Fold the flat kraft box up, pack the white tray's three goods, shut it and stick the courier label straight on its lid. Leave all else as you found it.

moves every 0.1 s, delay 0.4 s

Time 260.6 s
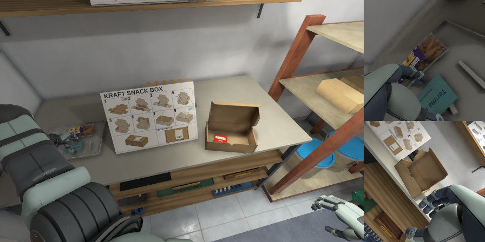C547 R597618273493597525475474593037t513514604i518564605m504564605r490564602e611535183 L368664361509600502529500404068t512501604i520421606m505420605r492466555e405565309 E533547

L501498499
hold
hold
hold
Lt500497500i500503500m500504500
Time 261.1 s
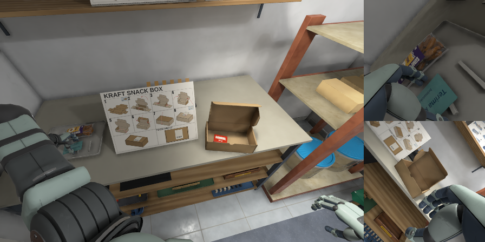C547 R597618273493597525475474593037t513514604i518564605m504564605r490564602e610535183 L368664361509600502529500404068t512501604i520421606m505420605r492466555e405565309 E533547

Lt500493500i500506500m500507500
Lt500490500i500509500m500510500
Lt500489500i500510500m500511500
Lt500489500i500511500m500512500
Lt501500500i500501500m500501500
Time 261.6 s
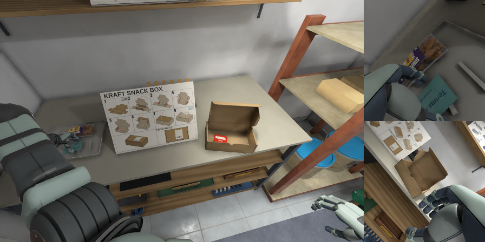C547 R597618273493597525475474593037t513514604i518564605m504564605r490564602e610535183 L368664361509600502529500404065t512500605i520422606m505422605r492466555e405564309 E533547

L500500498t501497500m500500499r500500499
Lt501491499i500503499m500504499r500500497
Lt501489499i500505499
Lm500506500
Lr500500498
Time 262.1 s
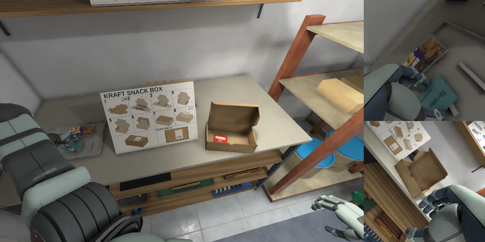C547 R597618273493597525475474593037t513514604i518564605m504564605r490564602e610535183 L368663361509600502529500404044t512490605i520433606m505433605r492466555e405564309 E533547

Li499503500r500500498
Lr500500498
Lr500500498
hold
Lr500499498
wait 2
L500497498r500499498
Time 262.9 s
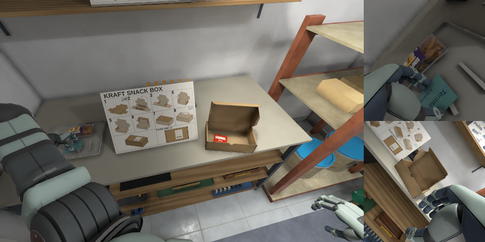C547 R597618273493597525475474593037t513514604i518564605m504564605r490564602e610535183 L368663361509600503529500404040t513487604i520435605m505433605r492466550e405564309 E533547

L500493498
L500488499
L500485499
L501481499
L501481499
L500487499
L500495499
